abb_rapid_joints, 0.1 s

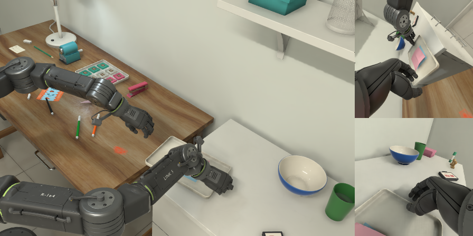R joints 107 65 -116 77 56 -58 110, 631 -532 68, 46 10 -88, 26 -97 2, 13, tips 12 26 104, 20 53 105, 5 52 106, -8 34 56, -18 33 50. L joints 100 -14 -88 61 74 -58 7, 548 -244 139, 34 10 -94, -38 93 -4, 24, tips 12 -21 104, 18 -58 106, 4 -58 105, -11 -58 102, -23 -60 92. Torso joints 516. Camera -10 -873 919, 58 50 -64, 68 -73 6
T_ROB_R: MoveAbsJ [106.6,64.7,-116.0,76.5,56.0,-57.5,110.2], vmax, fine, tool0;
T_ROB_R: g_MoveTo 13.4;
T_ROB_R: Set_thumb [12.4,26.4,104.1];
T_ROB_R: Set_index [20.2,52.6,105.2];
T_ROB_R: Set_middle [5.1,52.3,105.6];
T_ROB_R: Set_ring [-8.2,33.8,55.5];
T_ROB_R: Set_little [-17.9,32.9,49.9];
T_ROB_L: MoveAbsJ [100.2,-13.8,-87.9,60.5,73.8,-57.5,6.8], vmax, fine, tool0;
T_ROB_L: g_MoveTo 24.5;
T_ROB_L: Set_thumb [12.2,-20.8,104.2];
T_ROB_L: Set_index [18.1,-57.8,105.6];
T_ROB_L: Set_middle [3.8,-58.0,105.4];
T_ROB_L: Set_ring [-10.5,-58.4,102.3];
T_ROB_L: Set_little [-23.0,-59.5,92.1];
Set_torso [516.4];

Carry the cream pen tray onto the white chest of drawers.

T_ROB_R: MoveAbsJ [104.9,64.1,-115.1,69.3,59.1,-53.6,104.2], vmax, fine, tool0;
T_ROB_R: g_MoveTo 13.2;
T_ROB_R: Set_thumb [12.3,26.5,104.1];
T_ROB_R: Set_index [20.2,52.0,105.4];
T_ROB_R: Set_middle [5.1,52.4,105.5];
T_ROB_R: Set_ring [-8.2,33.9,55.6];
T_ROB_R: Set_little [-17.7,32.9,49.9];
T_ROB_L: MoveAbsJ [102.0,-6.8,-86.3,70.2,74.3,-60.5,9.1], vmax, fine, tool0;
T_ROB_L: g_MoveTo 24.6;
T_ROB_L: Set_thumb [12.3,-20.6,104.2];
T_ROB_L: Set_index [18.1,-58.0,105.7];
T_ROB_L: Set_little [-22.9,-59.2,92.1];
